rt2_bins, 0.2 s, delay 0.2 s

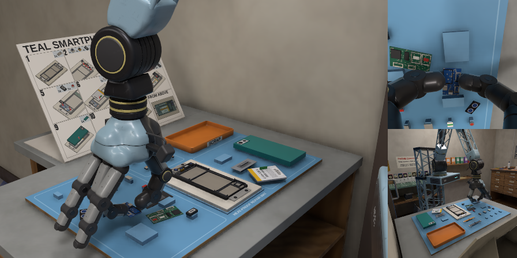R 552 -133 903, 2 3 -100, 47 88 4, 16, tips 0 -21 158, 30 111 167, 0 18 160, -30 113 166. Camera 226 430 1308, 33 -87 -37, -94 -35 0

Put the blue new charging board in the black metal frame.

0 102 97 130 127 129 59 253 128 128 128 128 128 128 128 128 128 128 128 128
